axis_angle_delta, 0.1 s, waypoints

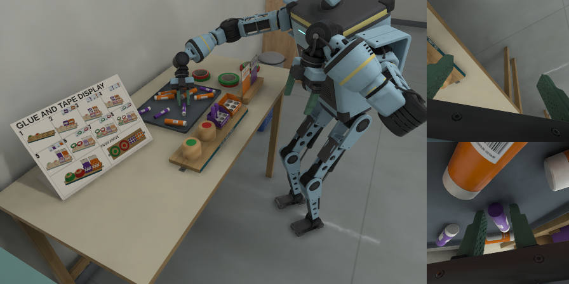R 642 -213 22, 15 62 -77, -97 26 1, 31. L 394 341 307, 20 1 -98, 0 100 1, 110. Base. Camera 893 1046 833, -23 -74 -64, -95 32 -3

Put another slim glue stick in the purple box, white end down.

right position: 0.0 -0.1 0.0; gripper: 2.7
left position: 0.0 0.0 0.0; rotation: -0.23 -0.97 -0.03 0.7
base: 0.0 0.1 0.0
